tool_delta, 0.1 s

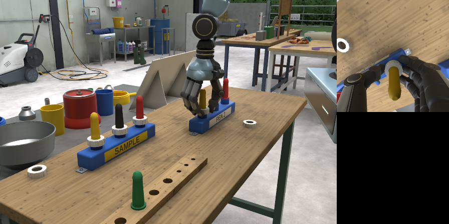R 122 345 1088, 0 100 -1, -91 0 -41, 41, tips 0 -31 175, 30 24 177, 0 33 178, -30 25 177. Base. Camera 425, 0 31 95, 100 0 0

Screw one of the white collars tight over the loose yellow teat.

R501500500500500559485t500506498i500500500m500491498r500500500 B500500500
